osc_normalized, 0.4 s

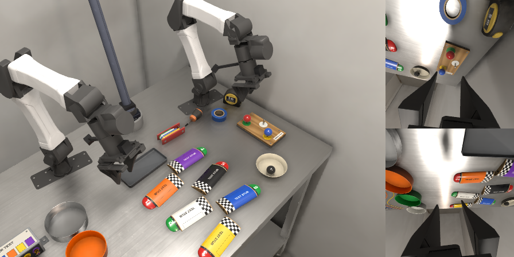R 322 -185 149, 45 16 -88, -39 92 -4, 50. L 258 345 143, 37 11 -92, -28 96 1, 54. Camera 944 -395 942, -58 42 -70, 60 80 0

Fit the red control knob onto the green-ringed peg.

[0.000, 0.000, 0.000, 0.000, 0.000, 0.000, -0.33, -0.006, -0.001, 0.017, 0.000, 0.000, 0.000, -0.51]
